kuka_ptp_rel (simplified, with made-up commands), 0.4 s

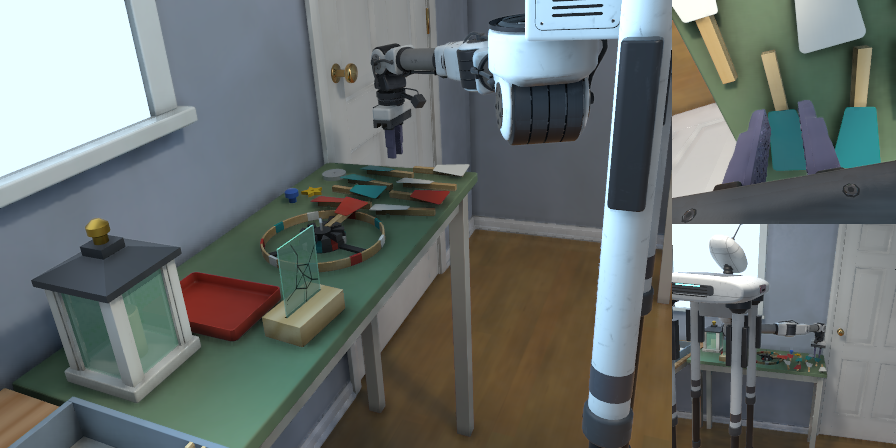R joints 68 88 -96 37 -86 85 153, 698 -532 69, -1 1 -100, 7 100 1, 24. Torso joints 658. Base. Camera 62 858 565, 47 -79 -40, -88 -47 -11

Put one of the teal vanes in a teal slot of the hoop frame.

PTP_REL {A1 -0.59, A2 -0.17, A3 0.17, A4 -1.77, A5 0.19, A6 -0.05, A7 -0.16}
